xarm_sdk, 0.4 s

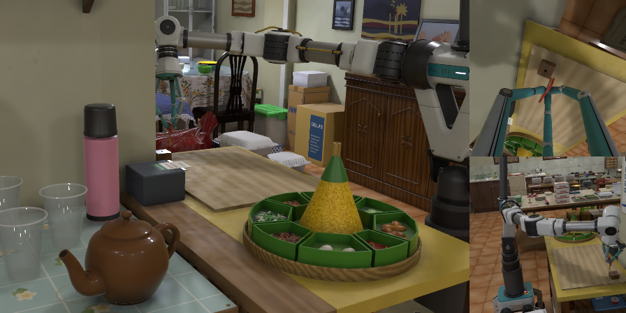R 563 -610 115, 13 32 -94, -97 22 -6, 1, tips 0 -10 199, 4 3 199, -5 3 199. Base. Camera 1340 881 463, -54 -80 -25, -83 56 3
arm.set_servo_cartesian([562.9, -609.5, 115.2, -176.4, 19.8, -101.4])
arm.set_gripper_position(4)
arm.move_thumb(0.0, -9.9, 199.0)
arm.move_index(4.3, 2.9, 199.1)
arm.move_middle(-4.6, 2.8, 199.0)
base.move(0.0, 0.0, 0.0)

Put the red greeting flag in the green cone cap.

arm.set_servo_cartesian([514.8, -539.1, 132.8, -176.9, 20.0, -108.8])
arm.set_gripper_position(3)
arm.move_thumb(0.0, -1.8, 196.3)
arm.move_index(-5.4, -3.0, 194.6)
arm.move_middle(5.9, -3.2, 194.4)
